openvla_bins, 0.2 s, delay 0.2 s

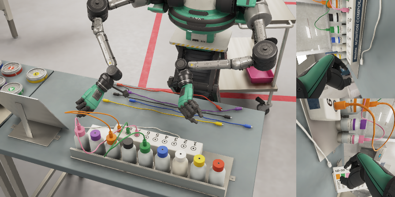R -289 55 1486, -73 44 52, -15 64 -75, 14, tips 15 26 124, 15 68 126, 6 43 74, -10 40 66, -21 39 59. L 199 78 1404, 65 76 6, 57 -53 62, 14, tips 15 -26 124, 15 -67 126, 6 -43 74, -10 -40 66, -21 -39 60. Base. Camera 1072, -3 -77 -64

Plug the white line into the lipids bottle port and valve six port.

127 138 131 128 128 128 37 128 128 128 128 128 128 128 128 128 128 128 128 128 128 128 123 145 128 129 143 141 36 128 128 128 128 128 128 128 128 128 128 128 128 128 128 128 128 128 128
